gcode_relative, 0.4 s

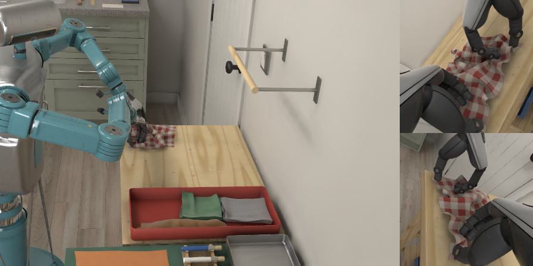R 478 96 14, 0 0 -100, 67 75 0, 21, tips 16 31 123, 21 66 124, 4 68 124. L 472 227 15, 0 0 -100, -93 37 0, 35, tips 15 -21 124, 21 -72 125, 4 -71 125. Base. Camera 376 -1736 1019, 16 87 -46, 99 -15 8

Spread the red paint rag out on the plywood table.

T1 G91 G1 X0.1 Y0.4 Z-0.9 A0.0 B0.0 C0.0 S0.0
T1 M100 (thumb) 1.1 12.1 -3.4
T1 M100 (index) -0.3 -9.3 -1.2
T1 M100 (middle) 0.0 -6.8 -1.9
T2 G91 G1 X0.0 Y0.0 Z0.0 A0.0 B0.0 C0.0 S20.5
T2 M100 (thumb) -0.1 -3.7 0.1
T2 M100 (index) 0.0 5.7 0.0
T2 M100 (middle) 0.0 5.8 0.0
